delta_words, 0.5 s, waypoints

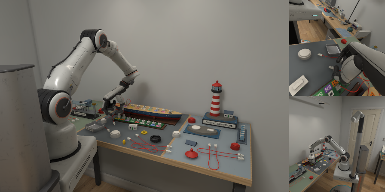R -201 479 1171, 5 98 -18, -98 1 -19, 4, tips 24 49 154, 25 85 157, 9 62 105, -14 57 94, -30 56 84. Base. Camera 534, -1 29 96, 100 2 0

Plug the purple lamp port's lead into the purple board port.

R left 1 down 61 near 5 tipaway 4 ccw 6 tipleft 1 close 1t500500500i500500500m500500500r500500499l500500500 B500500500
